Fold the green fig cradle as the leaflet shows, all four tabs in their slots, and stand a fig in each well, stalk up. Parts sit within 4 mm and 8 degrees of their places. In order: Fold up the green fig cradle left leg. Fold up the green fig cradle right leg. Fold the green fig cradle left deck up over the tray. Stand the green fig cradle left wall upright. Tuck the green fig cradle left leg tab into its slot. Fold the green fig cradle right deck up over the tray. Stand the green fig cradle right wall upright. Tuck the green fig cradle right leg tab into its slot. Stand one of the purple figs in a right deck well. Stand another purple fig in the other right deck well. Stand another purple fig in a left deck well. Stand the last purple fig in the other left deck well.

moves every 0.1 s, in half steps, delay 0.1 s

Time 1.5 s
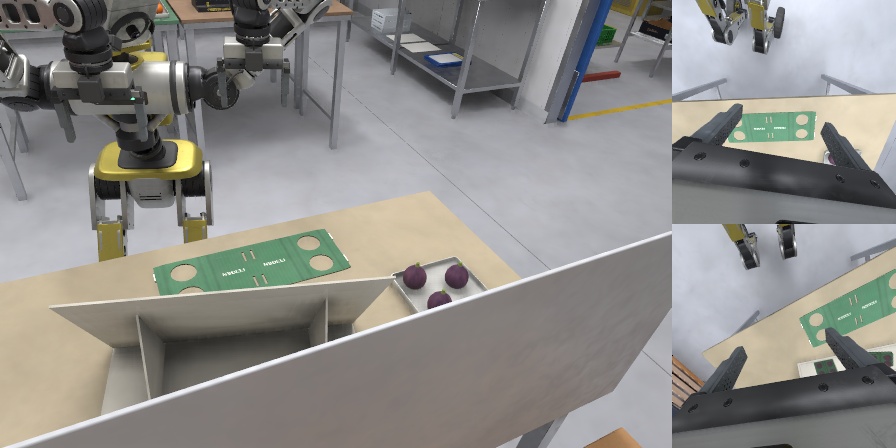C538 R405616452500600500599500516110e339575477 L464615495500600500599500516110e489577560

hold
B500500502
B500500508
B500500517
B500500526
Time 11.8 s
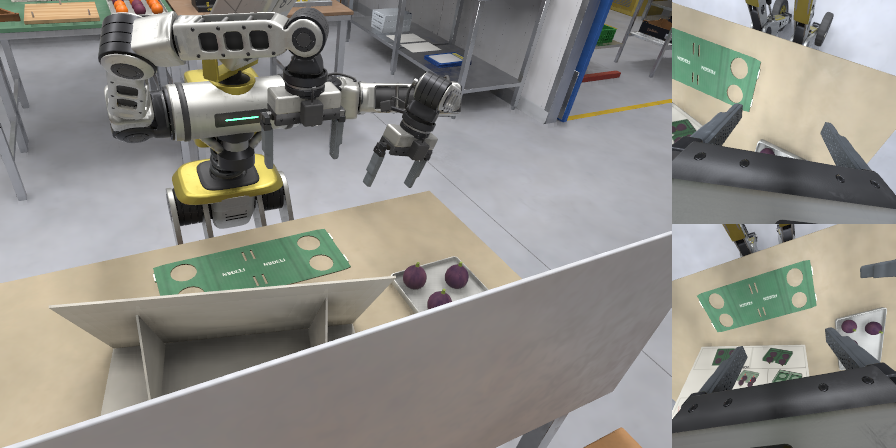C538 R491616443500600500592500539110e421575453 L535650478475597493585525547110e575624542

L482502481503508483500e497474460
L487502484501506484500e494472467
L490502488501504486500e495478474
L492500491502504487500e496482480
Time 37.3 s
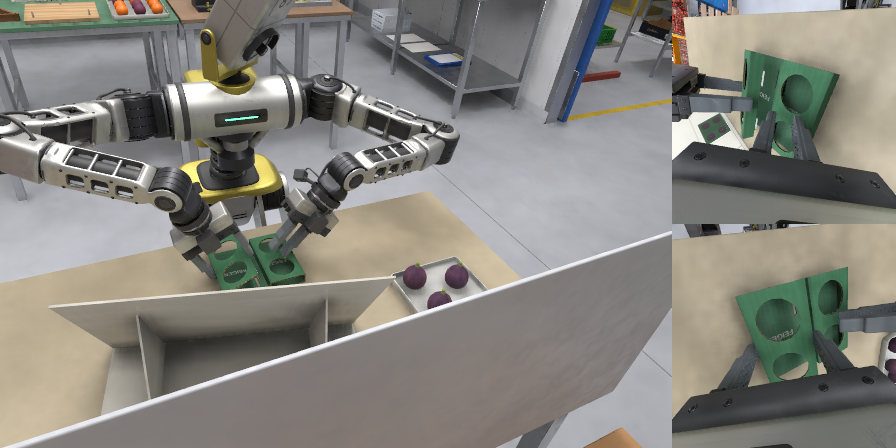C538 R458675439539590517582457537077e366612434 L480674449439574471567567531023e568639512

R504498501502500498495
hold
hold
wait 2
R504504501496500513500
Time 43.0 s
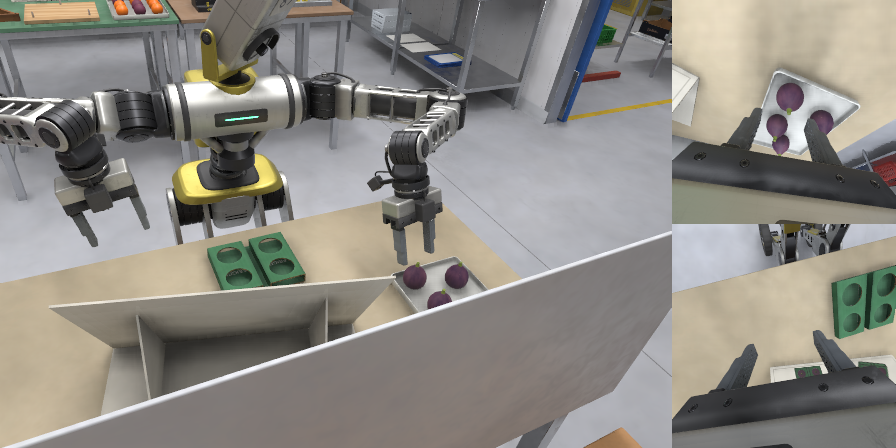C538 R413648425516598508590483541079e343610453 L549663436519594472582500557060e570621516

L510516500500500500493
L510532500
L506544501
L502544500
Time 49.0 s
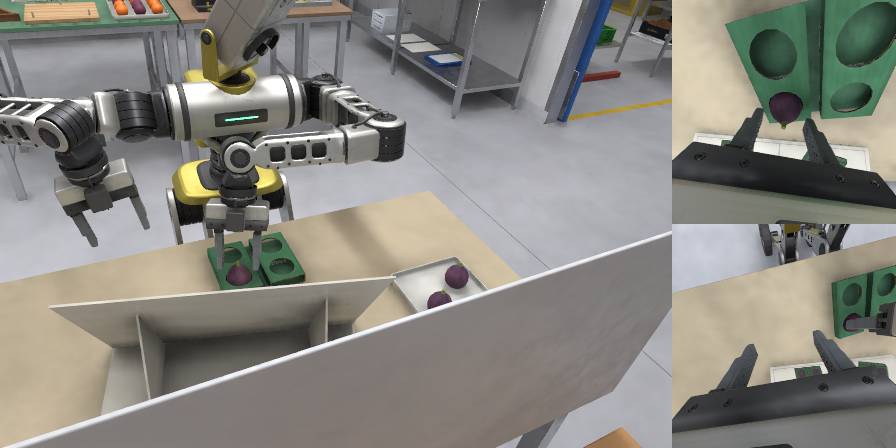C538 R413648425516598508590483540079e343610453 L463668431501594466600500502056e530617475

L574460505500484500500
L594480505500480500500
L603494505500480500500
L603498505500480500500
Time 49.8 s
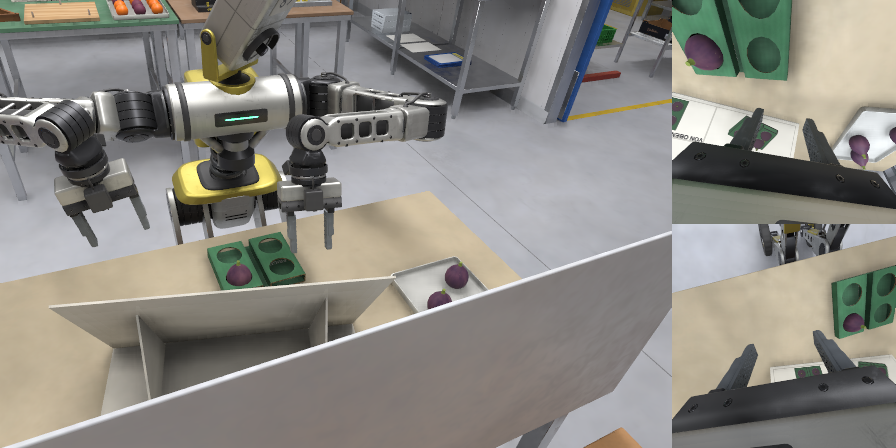C538 R413648425516598508590483540079e342610453 L500658433509594467596501527056e554615493

L603500507500480498503
L603498507500480498500
L603498505500480500500
L603500505500480500500
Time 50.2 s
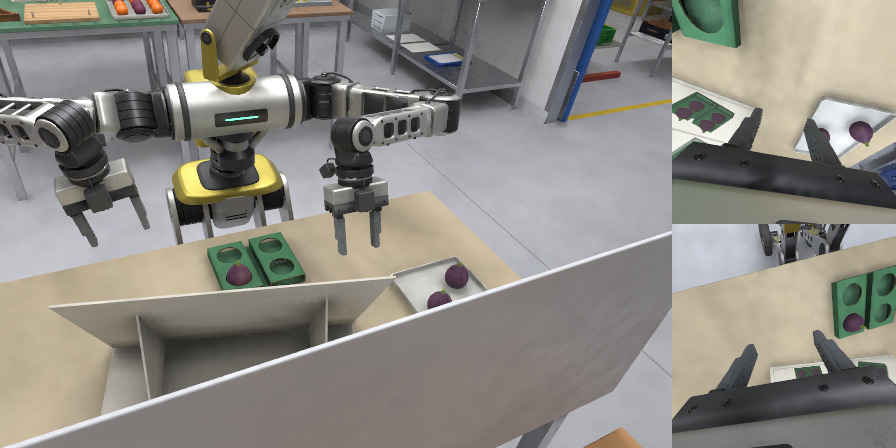C538 R413648425516598508590483540079e342610453 L526658435515594469590500544059e565617508

L603498505500478500500
L603498507500478498500
L603498507500480498500
L603500505500480500500
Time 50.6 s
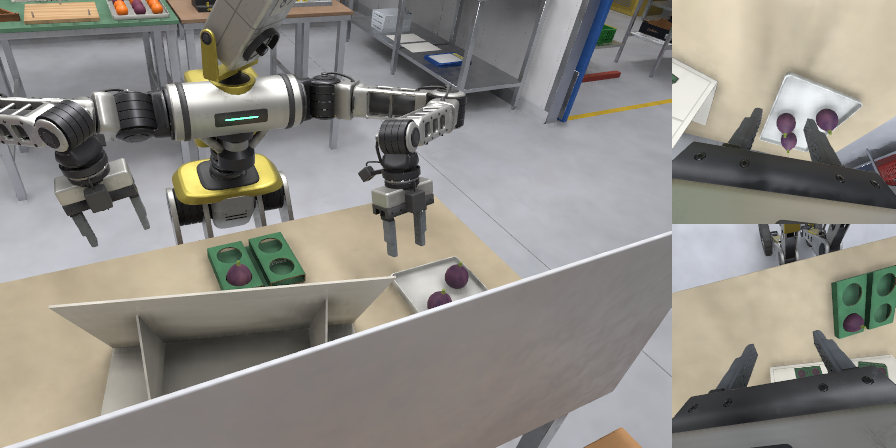C538 R413648425516598508590483540079e342610453 L546658436519594471583500556059e569619515

L599500506500480500500
L585508507500482498500e505498517
Re498498502 L564518505500486498500
L539522501500492500500
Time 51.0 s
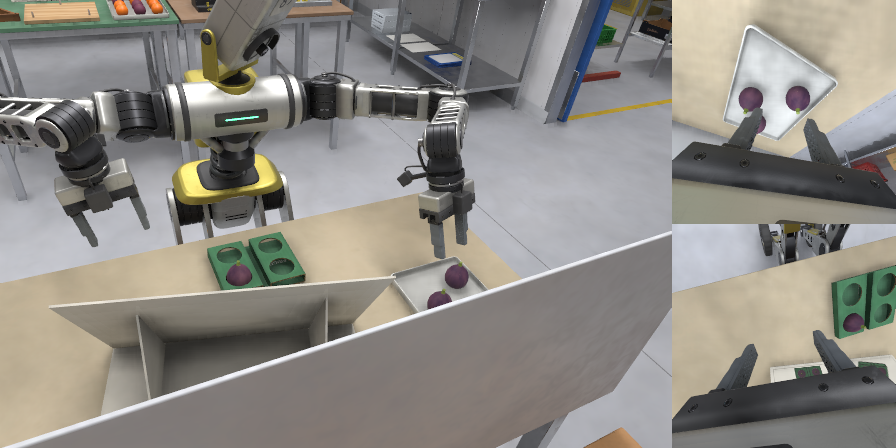C538 R413648425516598508590483541079e343611453 L568659438523594475574500568059e571620521

L516524501
R500502500 L504516501
hold
hold
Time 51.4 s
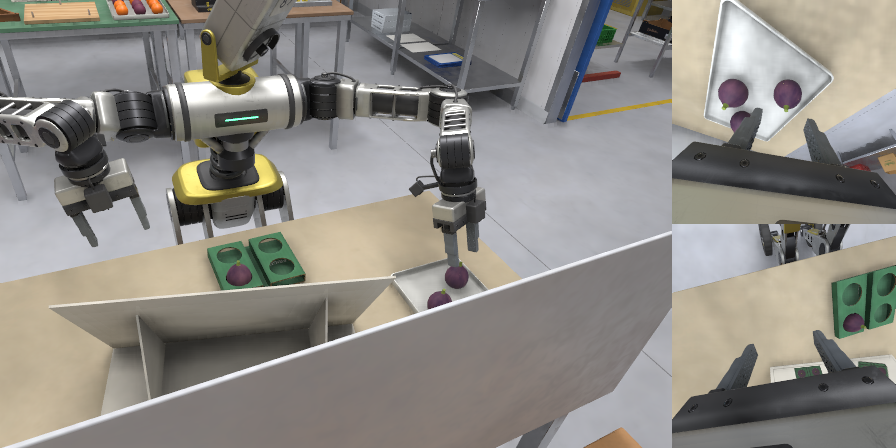C538 R413648425516598508590483541079e343610453 L573663438524594476571500570059e572621522

hold
L500514500500500500497
L498530500500500500494
L498544502
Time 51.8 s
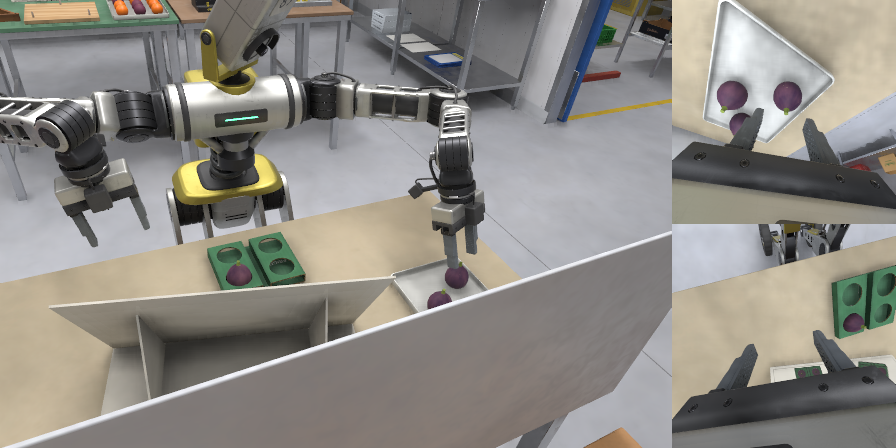C538 R413648425516598508590483541079e343610453 L573665438524594476571500570053e572621522

L500550502
L500542502
L500526500
hold
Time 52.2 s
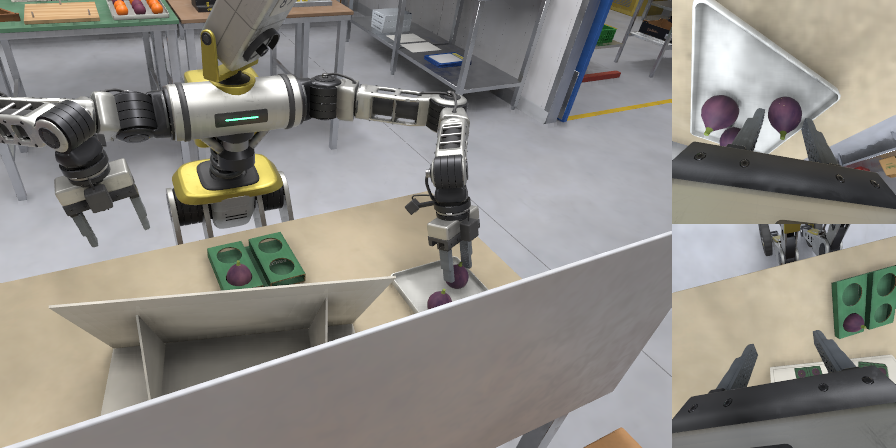C538 R414648425516598508590483541079e343610453 L573675439524594476571500570053e572625523

L500502500
L500500500500500500488
hold
hold
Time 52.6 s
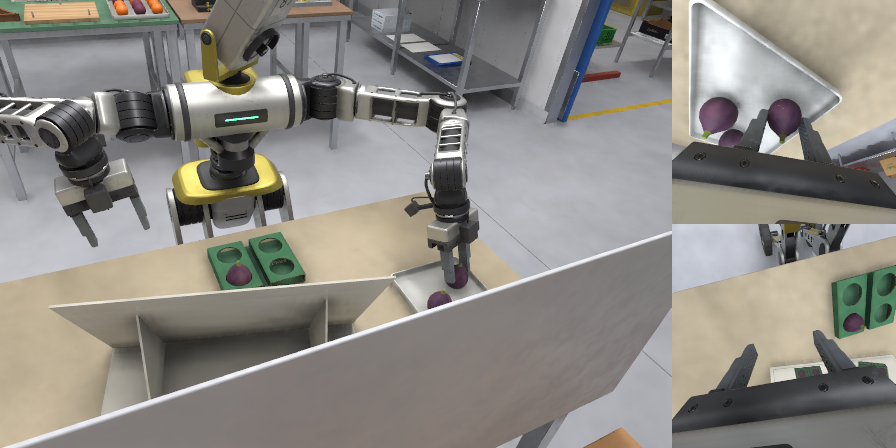C538 R413648425516598508590483541079e343610453 L573675439524594476571500570043e572625523

hold
L500486500
L498466500
L498440498
L492422499
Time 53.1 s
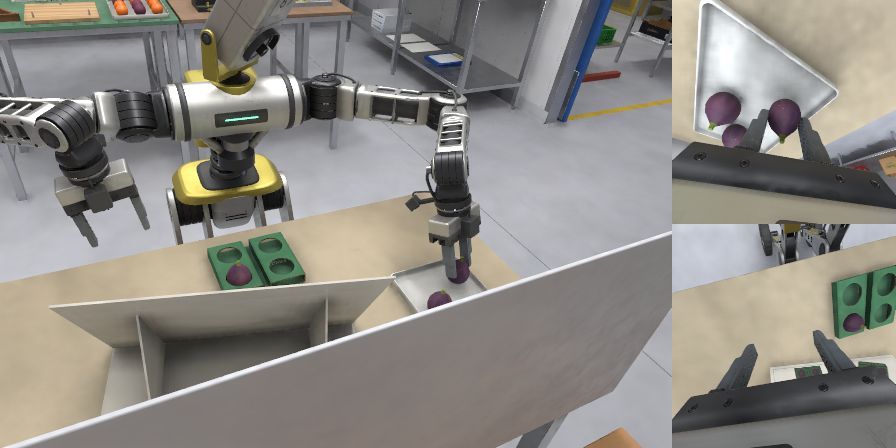C538 R414648425516598508590483541079e343610453 L573670439524594476571500570042e572624523

L466424502500506500500
L436442506500514500500
L414470506500520500500
L401492506500522500500
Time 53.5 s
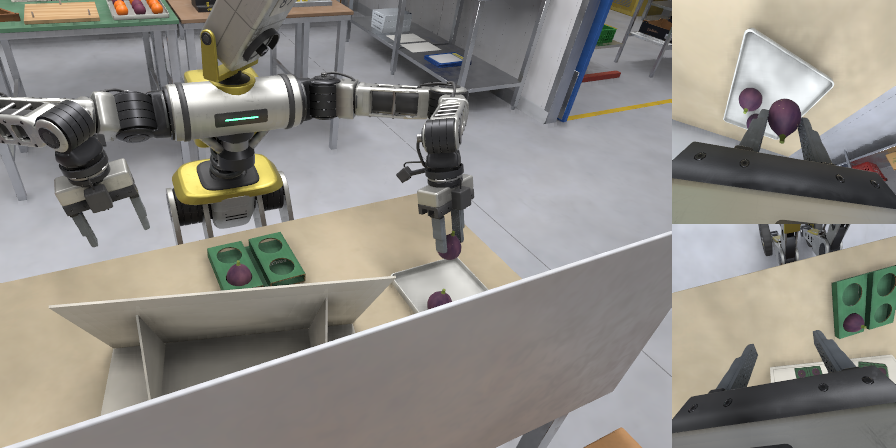C538 R413648425516598508590483541079e343610453 L560655439522594473578500563042e571619521

L398502507500522500500
L396502509502522500500
L396502507502522500500e486486468
L398502507500522500500
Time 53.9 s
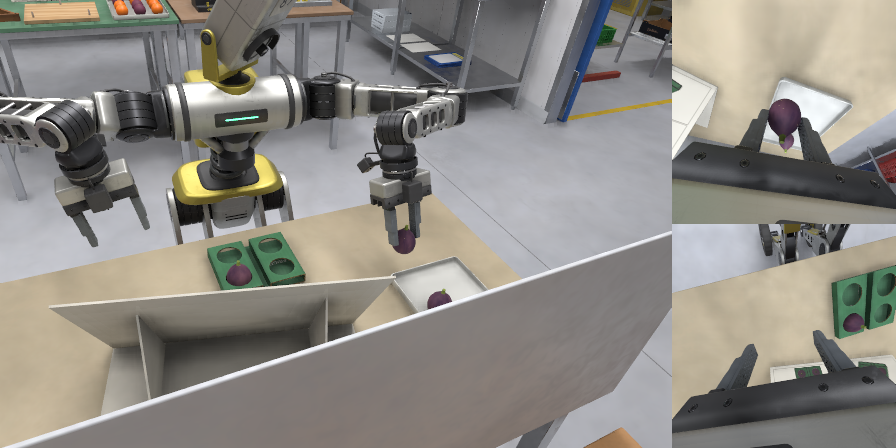C538 R414648425516598508590483541079e343610453 L540656441518594471586499551042e570618517

L398502507500522502500
L396502507500522502500
L396502509500522500500
L396500509500522500500
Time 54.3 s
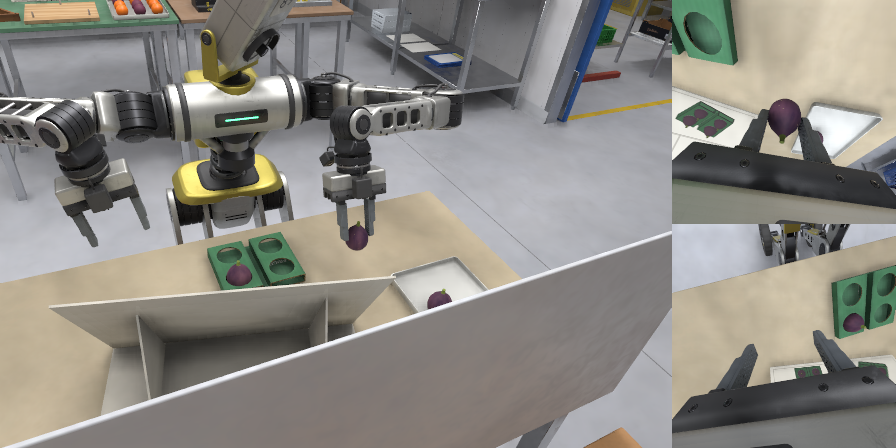C538 R414648425516598508590483541079e343610453 L517656442513594468593500536042e565615508

L398500507500522502500
L398502507500522502500
L396502509500524500500
L396500509500524500500e444482447
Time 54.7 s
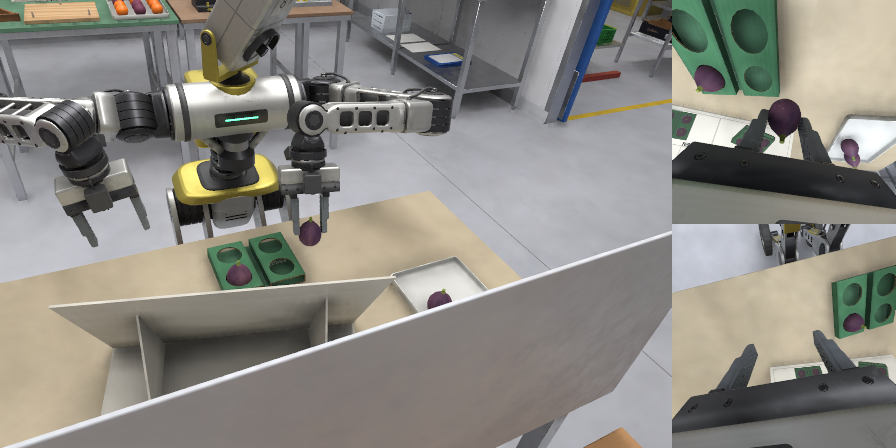C538 R414648425516598508590483541079e343610453 L494657444507594467598500519042e556613495

L396500509500522502500
L396502509500522502500
L398504507500522500500
L404508508498520500500
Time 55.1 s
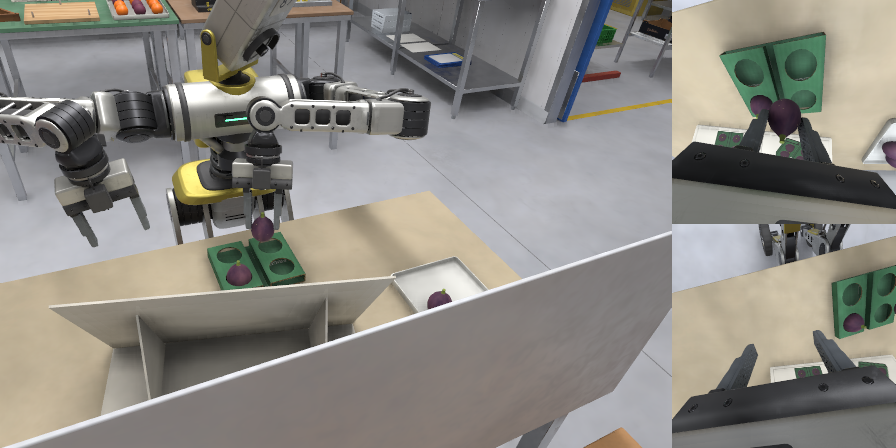C538 R414648425516598508590483541079e343610453 L467657446500594466600499500042e538610480

L424524506498516502500
L448540505500512502500
L476538502
L492528501500502500500
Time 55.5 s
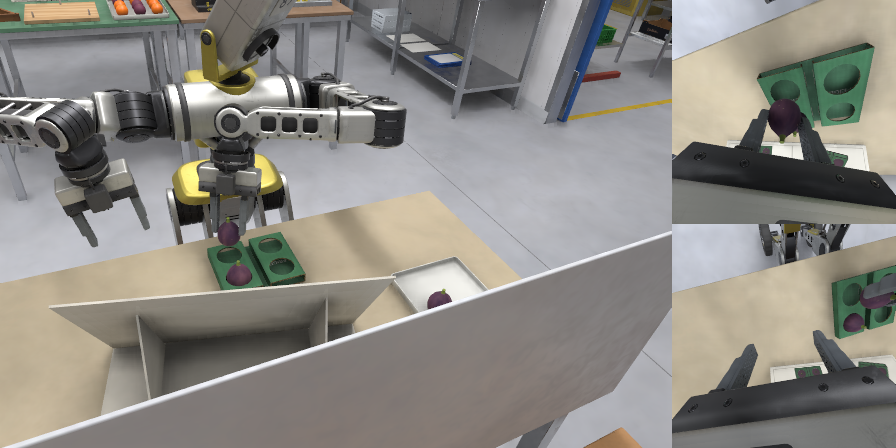C538 R413648425516598508590483541079e343610453 L455663447497594466600500491042e529612476

L498516500
hold
hold
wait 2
L502508500
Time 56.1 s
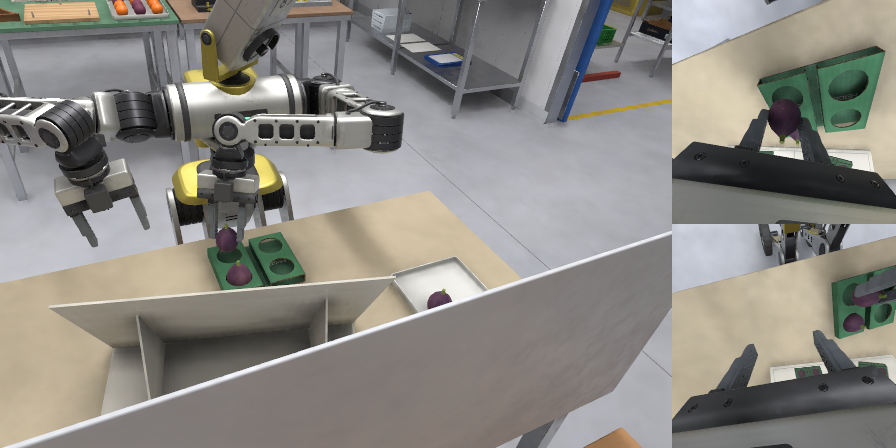C538 R413648425516598508590483541079e343610453 L455666447497594466600500490042e528614475

L502518500
L502528498
L502532498
L502528500
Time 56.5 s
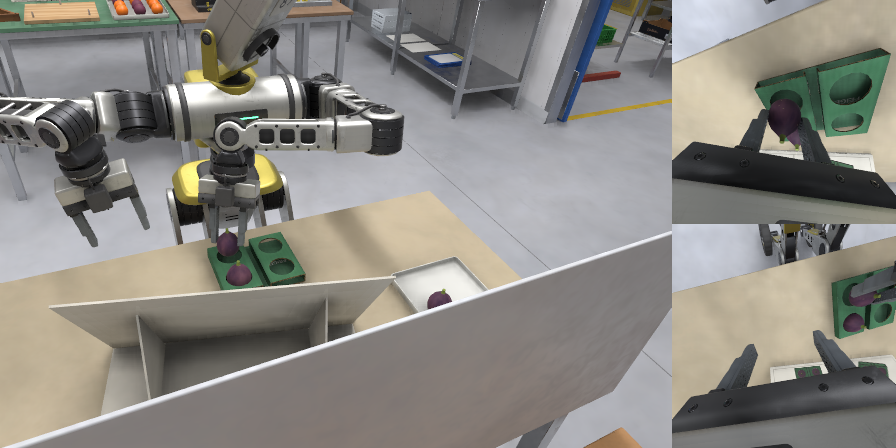C538 R413648425516598508590483541079e343610453 L455670447497594466600500490042e529616475

L500522502
L500514500
L500508500500500500513
L500504500
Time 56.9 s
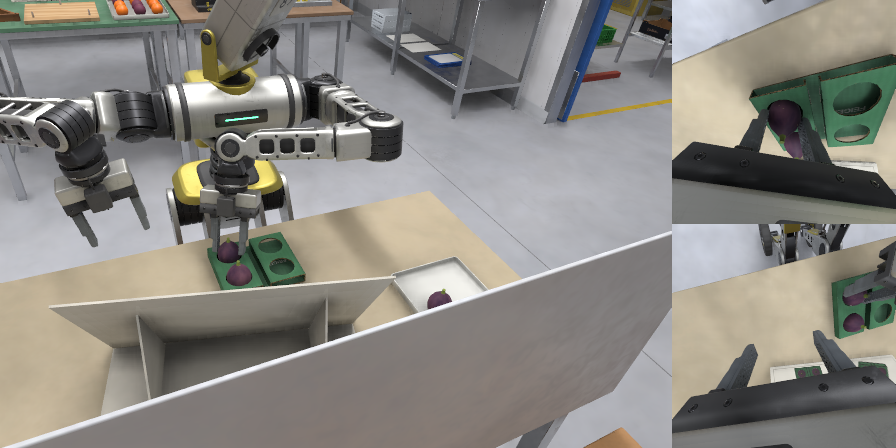C538 R413648425516598508590483541079e343610453 L455675447497594466600500490042e529618474

hold
hold
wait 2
L500486500
L500468500
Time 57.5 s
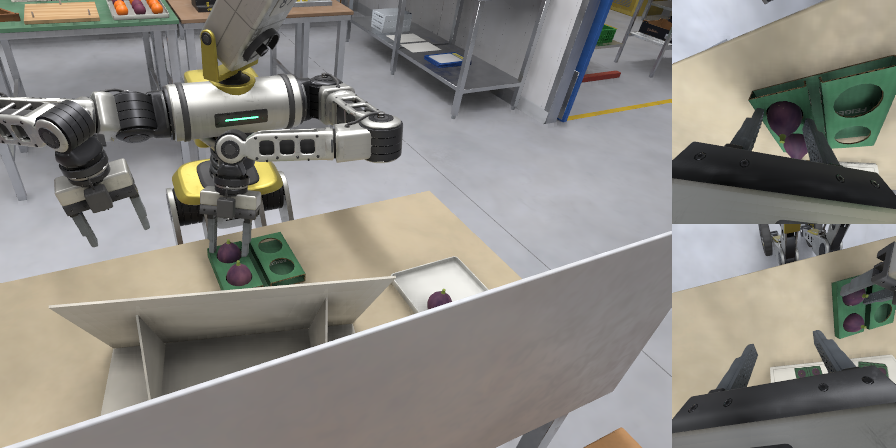C538 R413648425516598508590483541079e343610453 L455675447497594466600500491055e529619474

L502442500
L508426497
L539438491500492500500
L572460483500486500500
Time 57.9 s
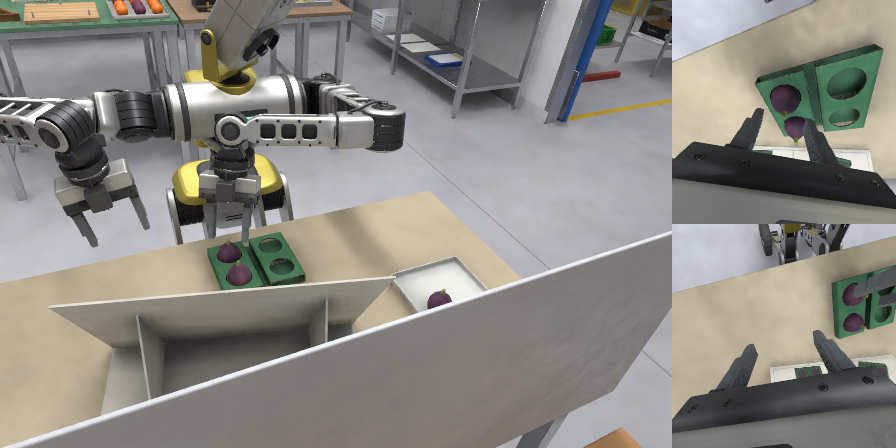C538 R413648425516598508590483541079e343610453 L456664447497594466600500490055e529613476

L591480477500482500500
L597494476500480500500
L600500478500480500500
L600500478500482500503
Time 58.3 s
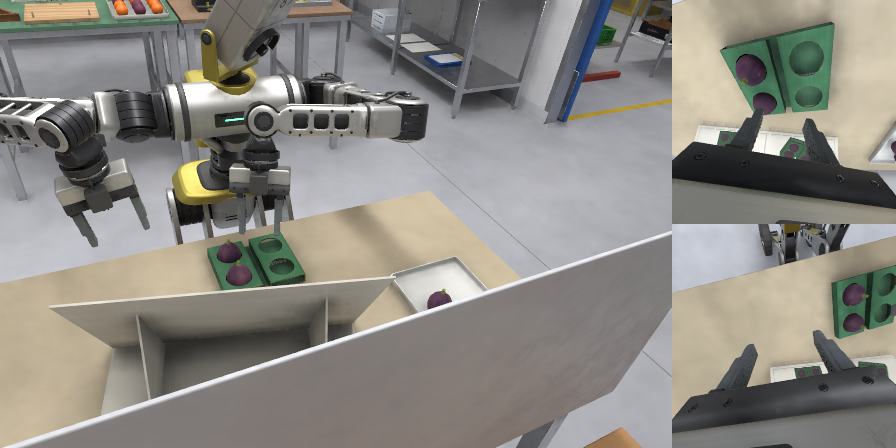C538 R413648425516598508590483541079e343610453 L475658442501594466600500504055e543612483

L600500478500480498500
L599500476500480498500
L599498476500480500500
L599498476500480500500
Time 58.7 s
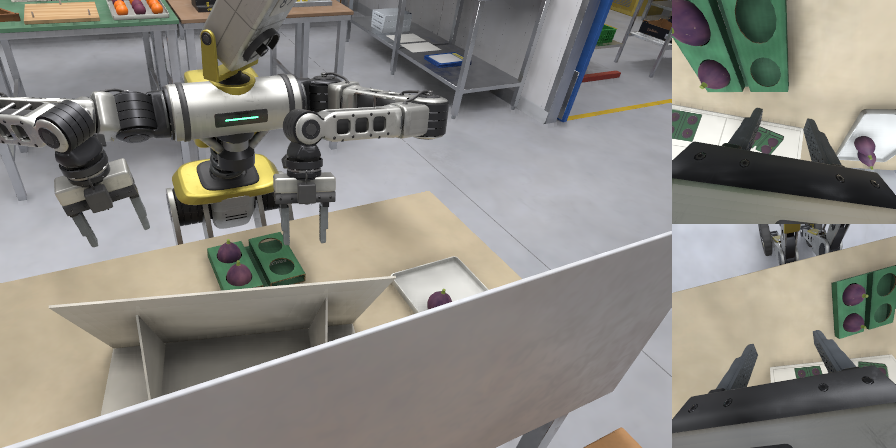C538 R413648425516598508590483541079e342610453 L497658437506594466598500518058e555614493

L599500476500480500500
L599500474500480500500
L599500474500482498500
L597498472500482498500
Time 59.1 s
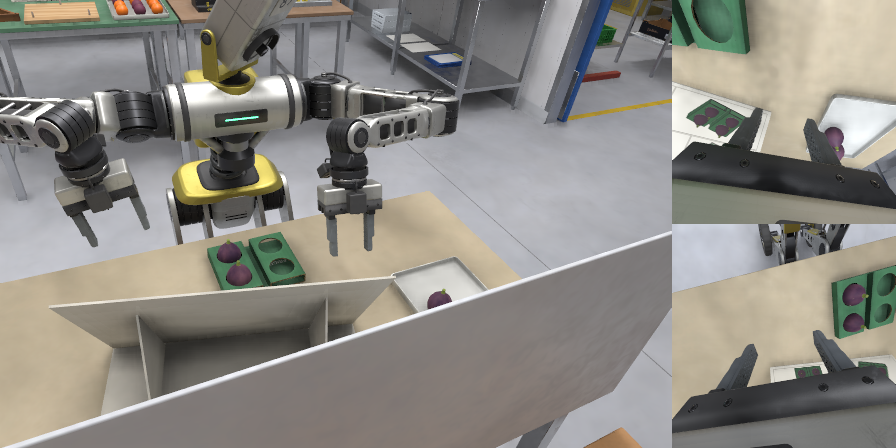C538 R413648425516598508590483540079e343610453 L522658431511594468594501535058e563617503

L596498470500480500500
L596498470500480500500
L596500468500480498500
L592502467500482498500
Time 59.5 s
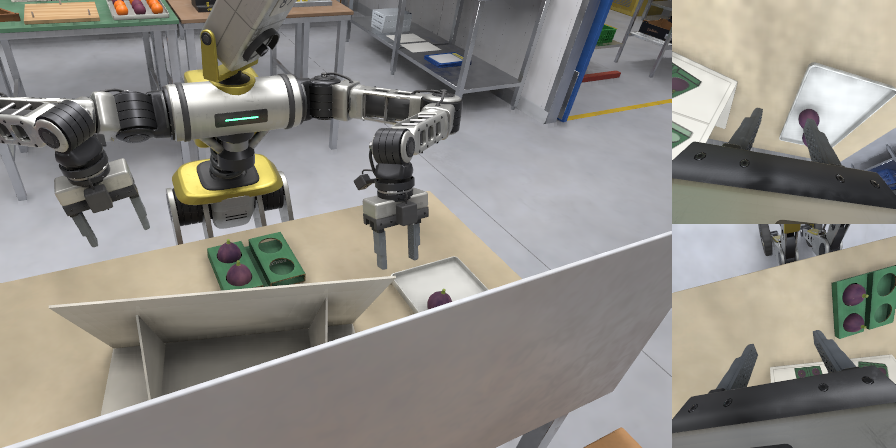C538 R413648425516598507590483540079e343610453 L541658425515594470588500547058e564618505

L578510471500484500500
L561518479500488500500
L534522488500492498500
L513522494
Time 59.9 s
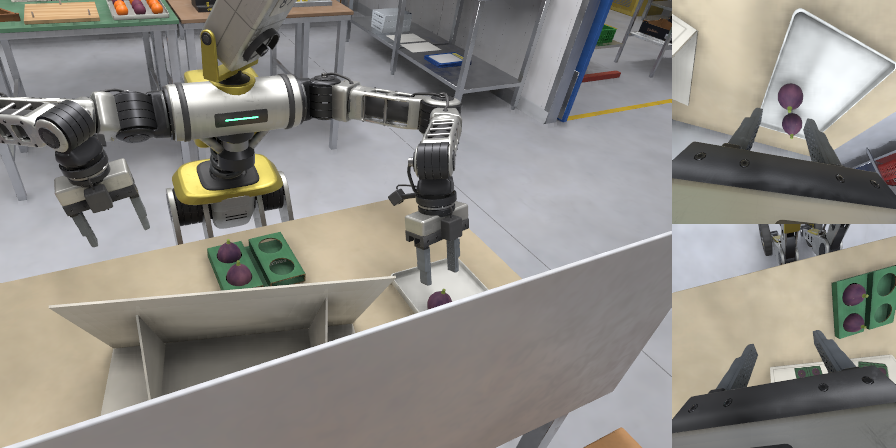C538 R414648425516598507590483541079e343610453 L559660419519594473582500557058e564619504

L502514498
hold
hold
hold
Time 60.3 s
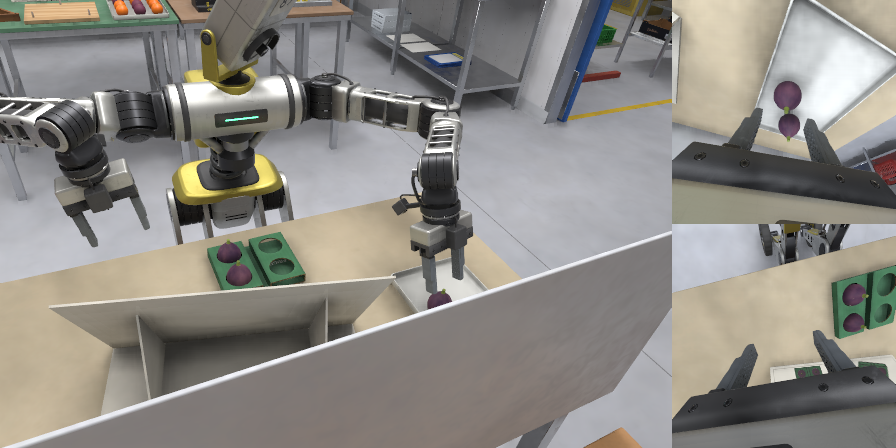C538 R413648425516598508590483541079e343610453 L560663419520594473581500558058e564621504

L502514500
L502530500500500500494
L502546500
L500550500e503514504
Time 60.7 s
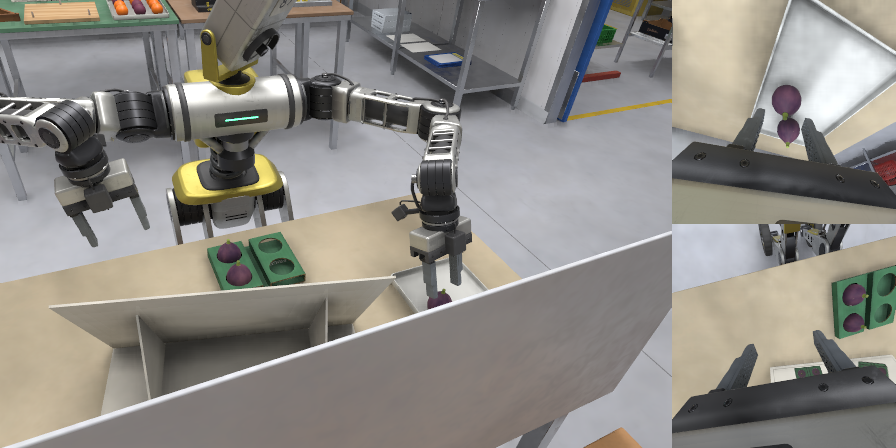C538 R413648425516598508590483541079e343610453 L561669418520594473581499558052e564623504

L500542502
L500524500
L500510500
hold
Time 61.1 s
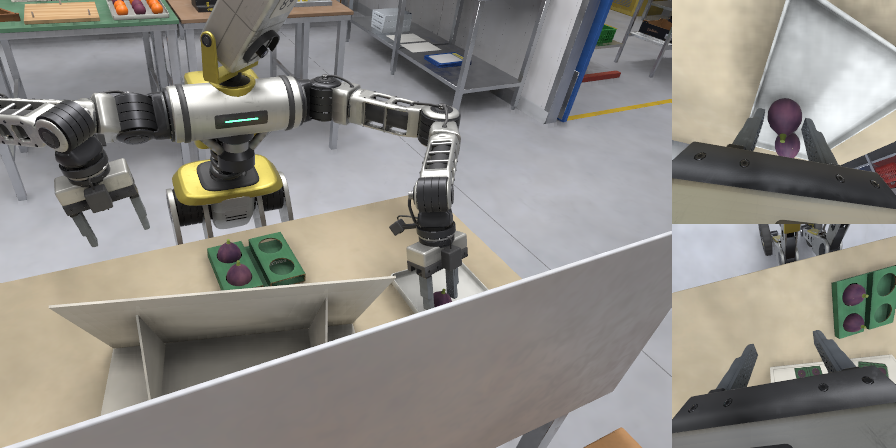C538 R413648425516598507590483541079e343611453 L561675419520594473581500558052e564625504

L500500500500500500488
hold
hold
hold
hold
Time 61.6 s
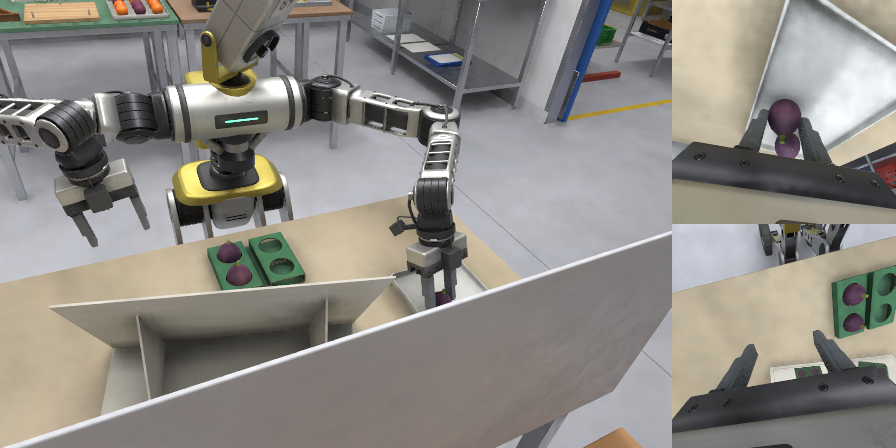C538 R413648425516598508590483541079e343611453 L561675419520594473581500558043e564625504

hold
L500486500
L500468500
L498442500
L494424501
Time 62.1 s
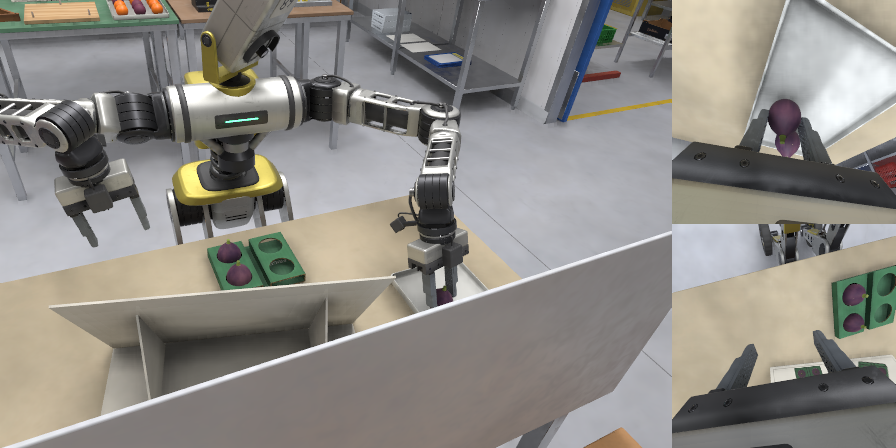C538 R414648425516598508590483541079e343611453 L561672419520594473581500558042e564624504

L469424510500506500500
L443440521500510500500
L422468529500512500500
L408492531500516500500
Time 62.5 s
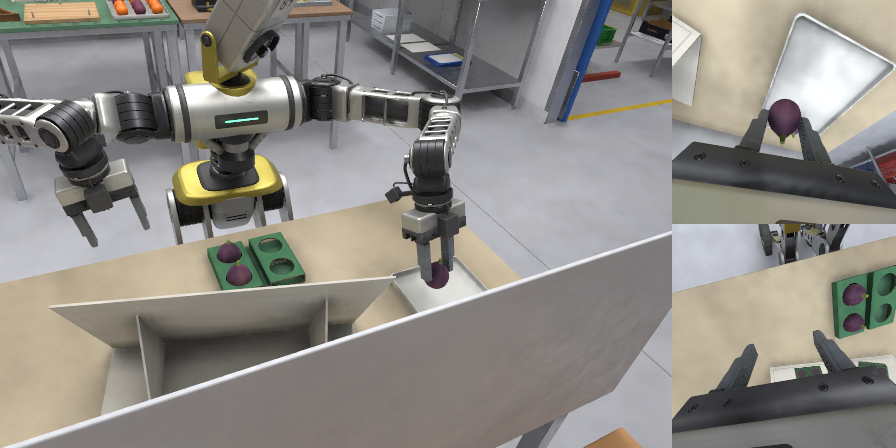C538 R413648425516598508590483540079e343611453 L554657421519594472583500555042e564617505

L404502532500516500500
L404502532500516502500
L402502530500516502500
L401502528500516500500
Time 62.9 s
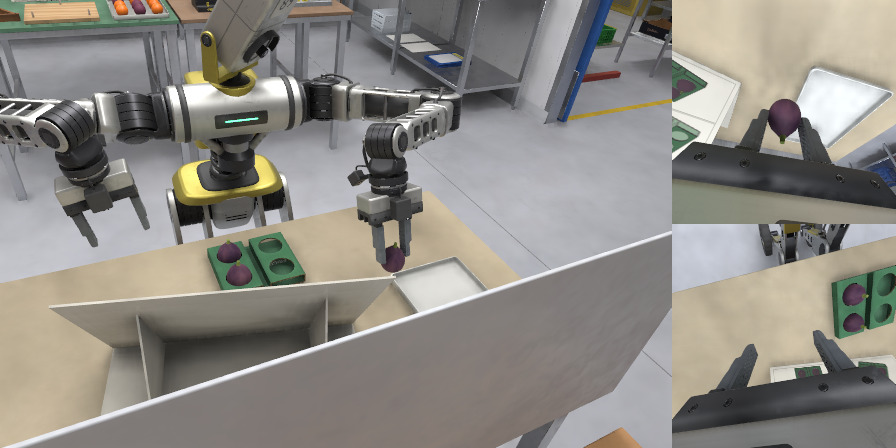C538 R413648425516598508590483540079e343611453 L533656428515594469589500545042e563616505

L401502526500516500500
L401504526500516502500
L401504526502518502500
L401502524502518500500
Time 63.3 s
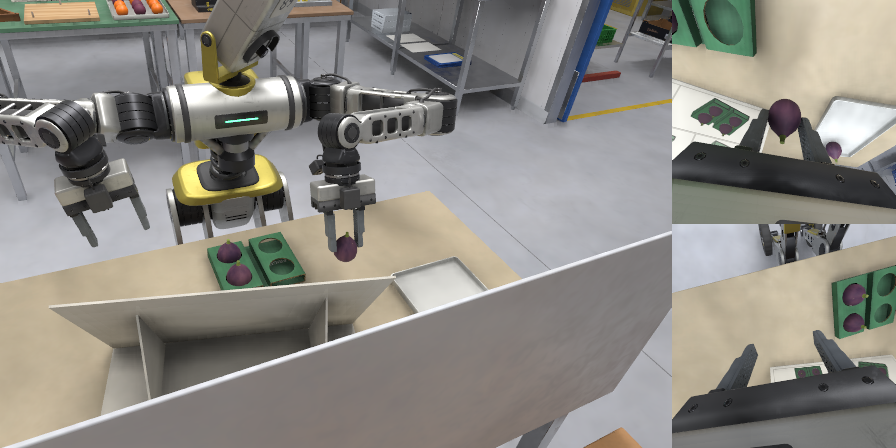C538 R413648425516598508590483541079e343611453 L511656434512594467594500533042e559615499

L402504522500516500500e460482459
L406510521500514500500
L428526517500512502500
L454542513500508502500
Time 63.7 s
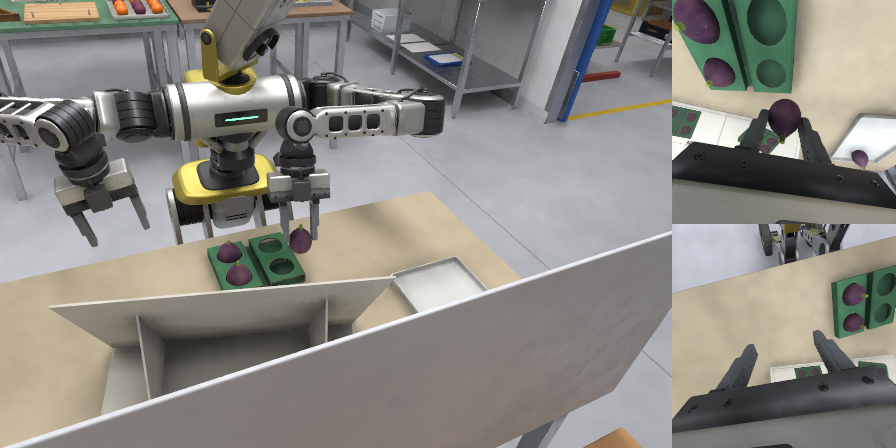C538 R413648425516598508590483541079e343610453 L487658440507594467598499520042e548612487

L479540506
L492528501500502500500
L498514500
hold
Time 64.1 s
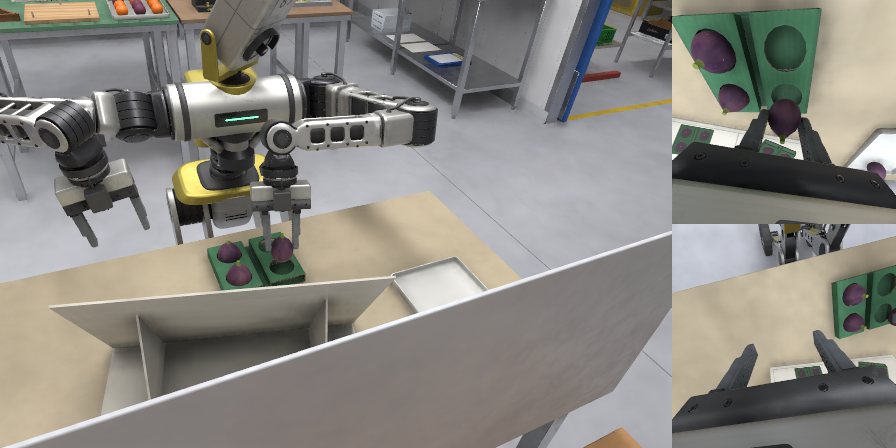C538 R413648425516598508590483540079e343610453 L483666441506594467598500517042e547616485

hold
L502500500
hold
L500504500
L502514500
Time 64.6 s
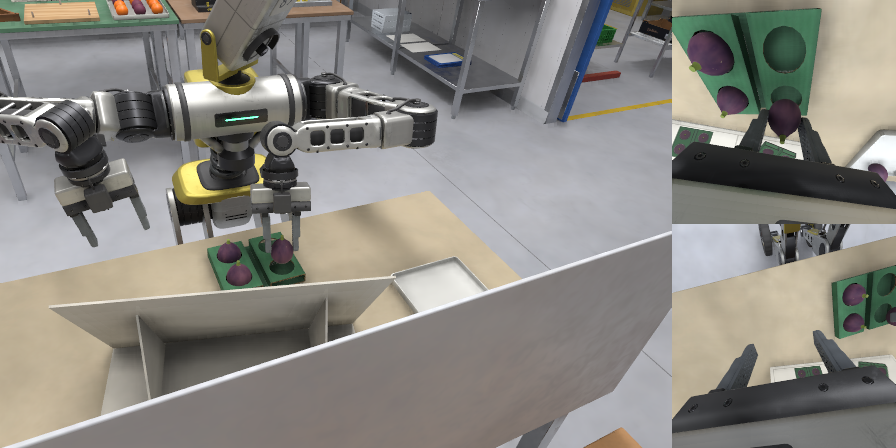C538 R413648425516598508590483541079e343610453 L483666441506594467598500517042e547616486

L502524500
L502530498
L500530500
L500524500
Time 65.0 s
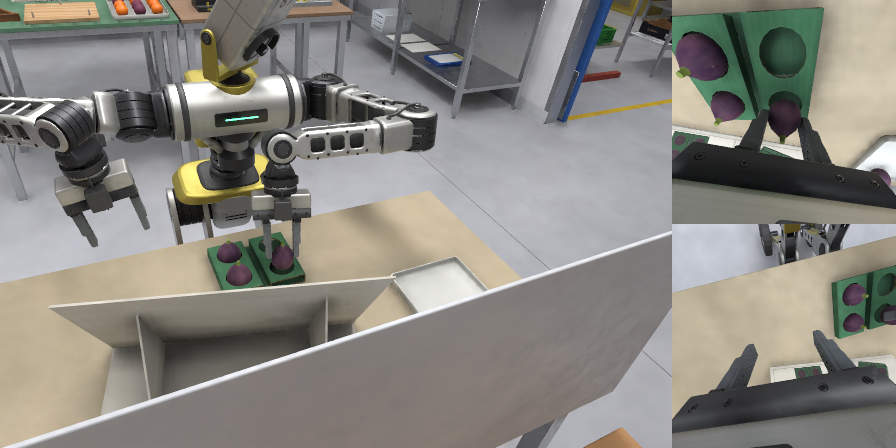C538 R413648425516598508590483541079e343610453 L483671441506594467598500517042e547618485

L500518500
L500512500
L500506500500500500514
L500502500
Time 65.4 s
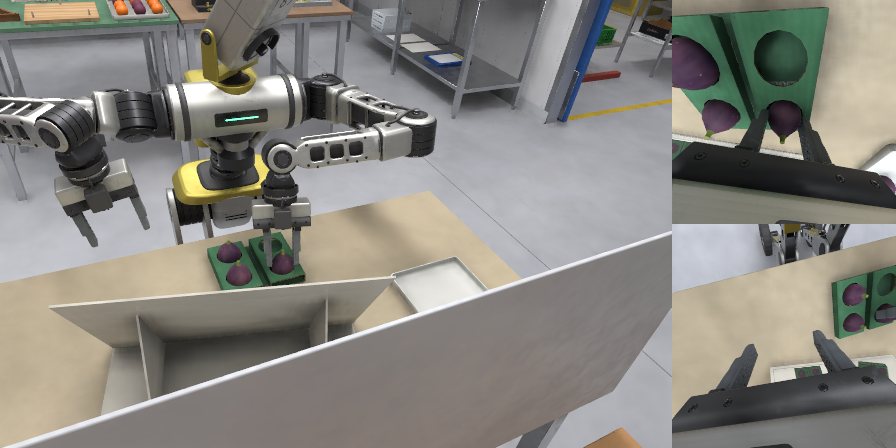C538 R413648425516598508590483541079e343610453 L483675440506594467598500517042e547620485

hold
hold
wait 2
L500486500
L500466500
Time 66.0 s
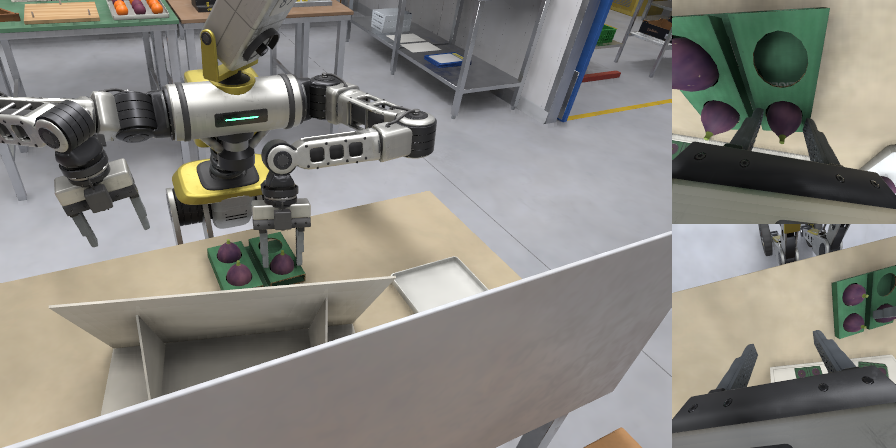C538 R413648425516598508590483541079e343610453 L483675441506594467598500517056e547621485

L502442500
L510426498500498500500
L541438490500494500500
L574460482500488500500
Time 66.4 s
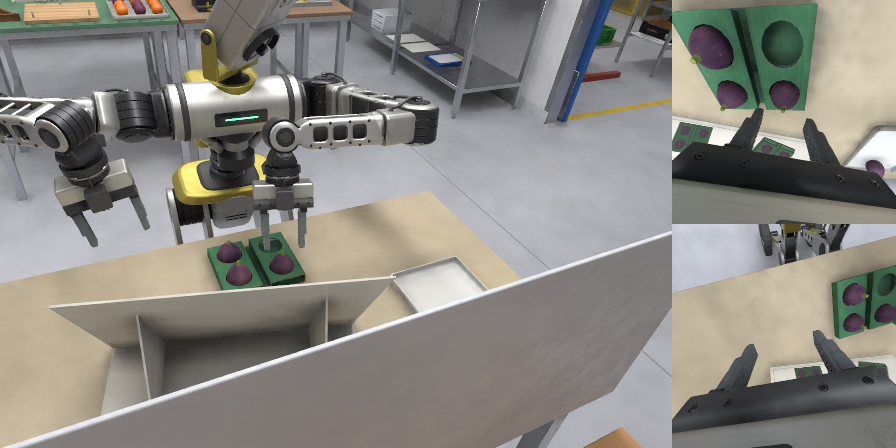C538 R413648425516598508590483541079e342610453 L487661440507594467598500519056e549614488

L594482479500486500500
L600494478500486500500
L602500477500486500500
L601500475500484500500
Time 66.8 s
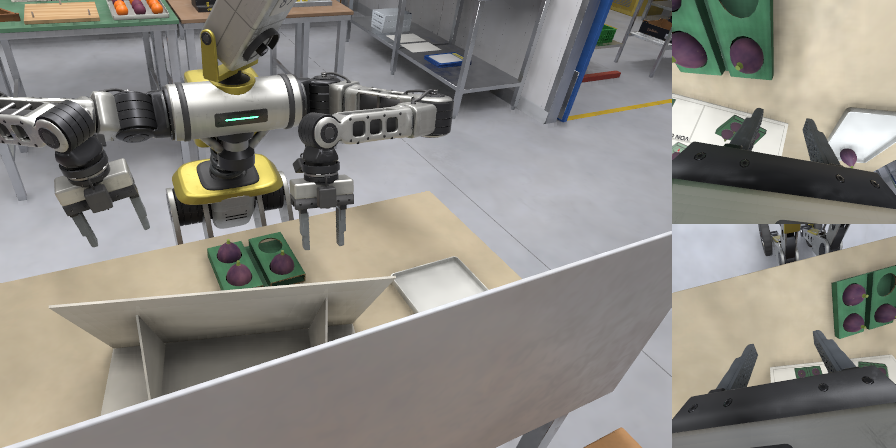C538 R413648425516598508590483541079e342610453 L506658435509594467596500529056e557614496

L599500472500484498500
L596498468500484498500
L595498464500484500500
L597498462500486500503
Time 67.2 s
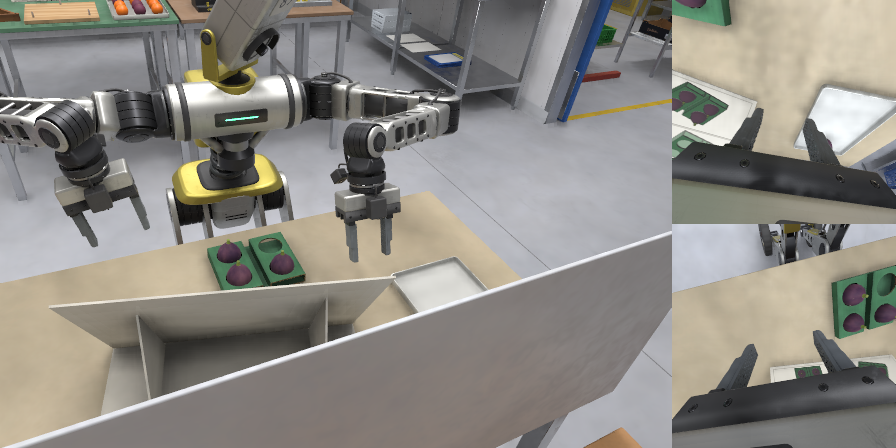C538 R413648425516598508590483541079e342610453 L528658429514594469592500540056e563617503

L596498460500486498500
L592498459500484498500
L589500455500484500500
L591500453498486500500
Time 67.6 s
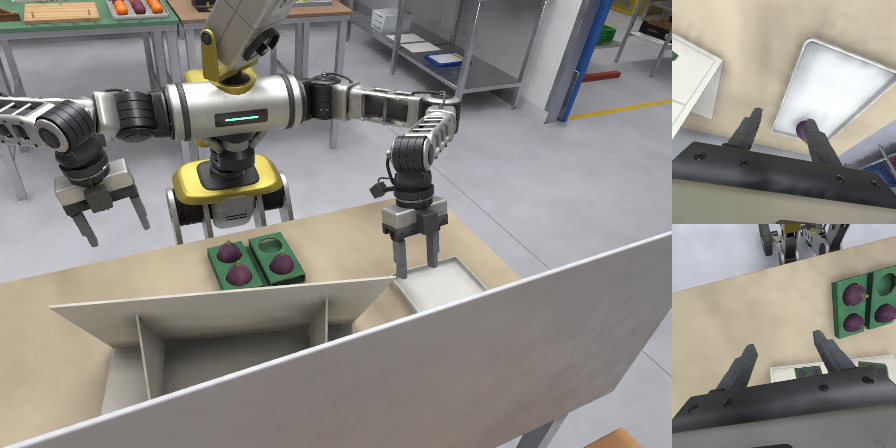C538 R413648425516598507590483541079e342610453 L549658420517594471586500550059e563618504

L589498453498486498500
L585500454500484498500
L574510458500488498500
L557518467500490498500
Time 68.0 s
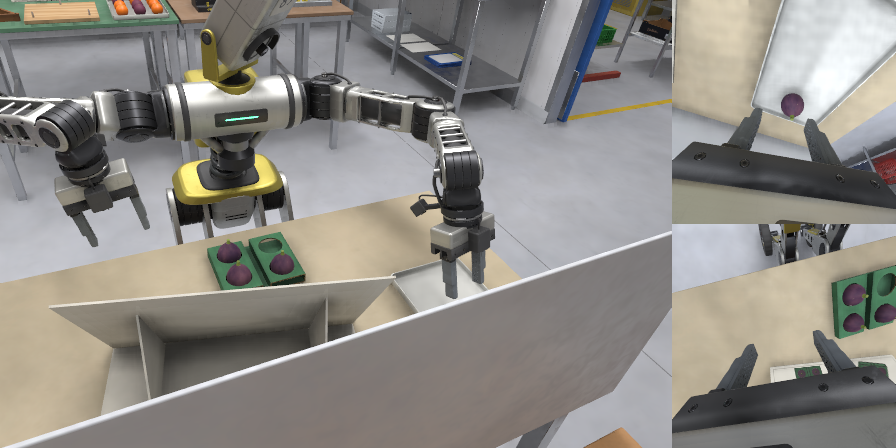C538 R413648425516598507590483541079e343610453 L569658410520594473580500560059e559618497

L533522482
L513522492
L504514497
L500504498
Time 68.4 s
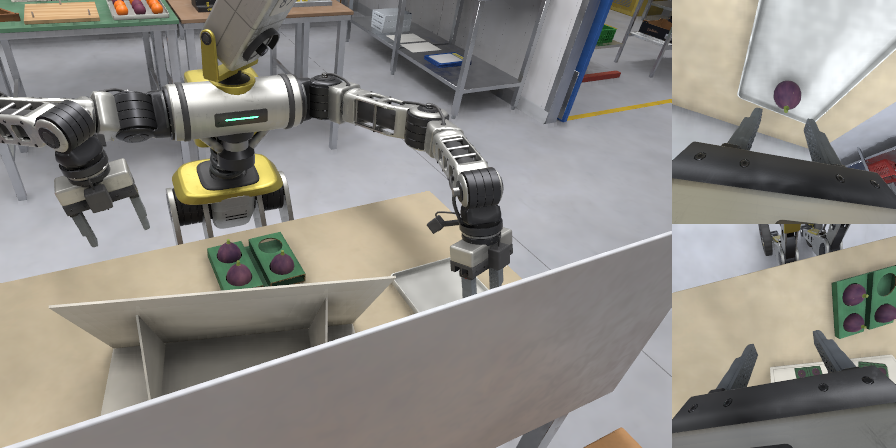C538 R414648425516598507590483541079e343610453 L576663407521594474578499562059e555620492

hold
hold
L500514500498500500497
L502530500498500500493
L502546500
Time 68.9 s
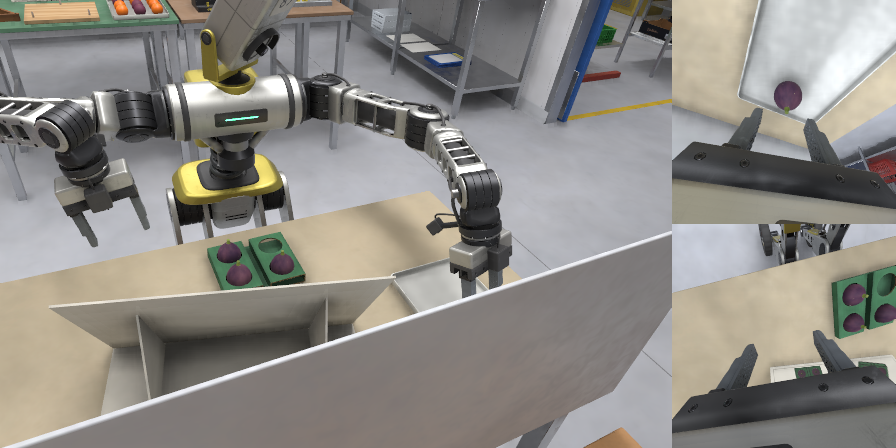C538 R413648425516598508590483541079e343610453 L575664406522594473578500562056e555621492

L500552498
L500540498
L500524500
L500512500
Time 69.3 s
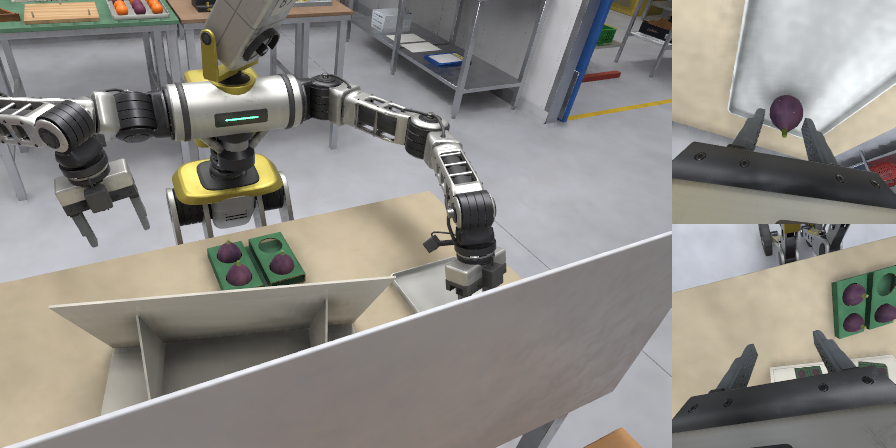C538 R414648425516598508590483541079e343610453 L576674406521594473578500562052e556626493

hold
hold
L500500500500500500489
hold
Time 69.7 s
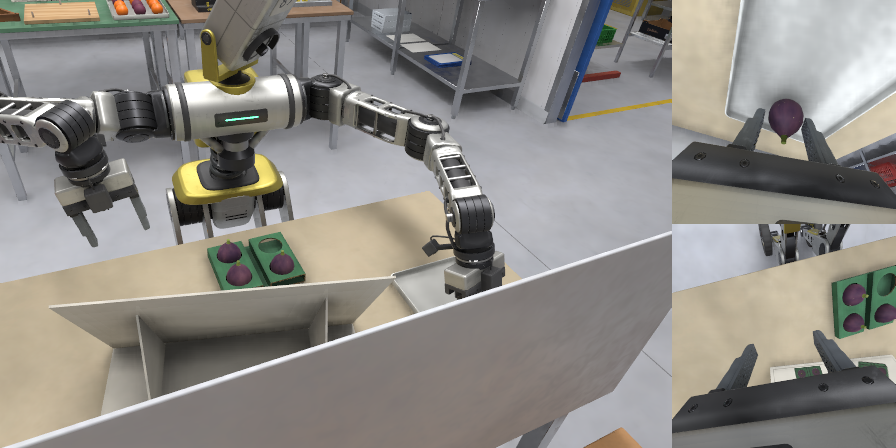C538 R413648425516598508590483541079e343610453 L576675406521594473578500562052e556626493

hold
hold
hold
L500498500500500500497
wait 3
